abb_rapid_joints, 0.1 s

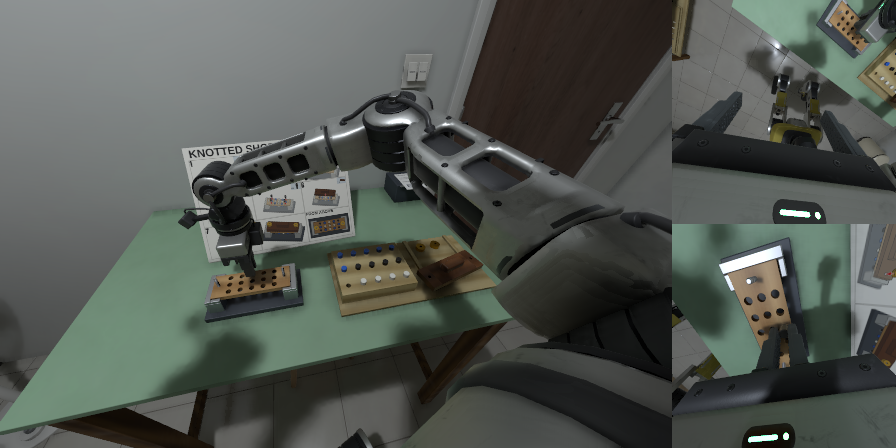R joints 98 15 -112 79 -78 72 -9, 491 -48 82, 0 0 -100, 94 -35 0, 13. L joints 153 40 -110 107 -39 100 -117, 304 156 407, 0 0 -100, 0 -100 0, 110. Torso joints 386. Base. Head -31 39. Camera 113 -44 470, 67 -40 -63, -52 -86 0
T_ROB_R: MoveAbsJ [98.4,14.6,-112.3,79.2,-77.7,72.2,-8.6], vmax, fine, tool0;
T_ROB_R: g_MoveTo 12.6;
T_ROB_L: MoveAbsJ [153.4,40.2,-110.1,107.1,-39.0,99.9,-117.3], vmax, fine, tool0;
T_ROB_L: g_MoveTo 110.0;
Set_torso [386.3];
Set_base [0.0,0.0,0.0];
Set_head [-31.0,39.0];

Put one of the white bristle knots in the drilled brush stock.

T_ROB_R: MoveAbsJ [97.5,14.7,-112.7,79.4,-78.6,70.8,-8.4], vmax, fine, tool0;
T_ROB_R: g_MoveTo 24.6;
Set_base [-0.2,0.0,0.0];
